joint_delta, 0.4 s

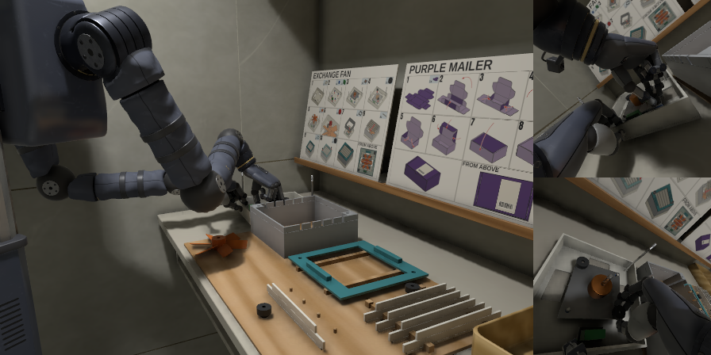R joints 21 13 -27 93 -13 -103 83, 529 -232 839, -2 5 -100, 45 -89 -5, 17, tips 7 32 123, 26 63 125, 5 64 125, -10 40 59, -21 39 53. L joints 12 -6 -49 78 -43 -36 54, 525 -139 822, 47 -19 -86, -81 29 -50, 0, tips 12 -52 119, 16 -62 124, 7 -45 63, -10 -43 56, -22 -42 51. Torso joints 771. Base. Camera -427 -875 1189, 81 54 -22, 55 -83 -3

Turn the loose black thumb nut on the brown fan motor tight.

R471600471574617642318513t506493501i499506500m501504500r500500502l501500502 L500499501487499503504500t512473481i515554458r500500500l500500500 B500500500
